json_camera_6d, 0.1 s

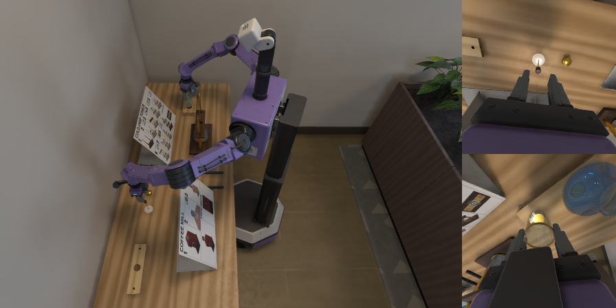R -286 -389 1850, -4 60 80, 37 -73 57, 55. L -441 208 1376, -4 60 80, 0 -80 61, 38. Base. Camera 2109, 4 -60 -80
{"right": {"position": [-0.286, -0.389, 1.850], "rotation": [-0.928, -0.317, 0.197, 0.372, -0.731, 0.572], "gripper": 0.055}, "left": {"position": [-0.441, 0.208, 1.376], "rotation": [-0.999, -0.024, -0.027, 0.003, -0.796, 0.605], "gripper": 0.038}, "base": [0.000, 0.000, 0.000]}

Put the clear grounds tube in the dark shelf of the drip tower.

{"right": {"position": [-0.289, -0.388, 1.798], "rotation": [-0.928, -0.316, 0.199, 0.372, -0.732, 0.572], "gripper": 0.043}, "left": {"position": [-0.441, 0.208, 1.376], "rotation": [-0.999, -0.024, -0.028, 0.003, -0.797, 0.604], "gripper": 0.038}, "base": [0.000, 0.000, 0.000]}
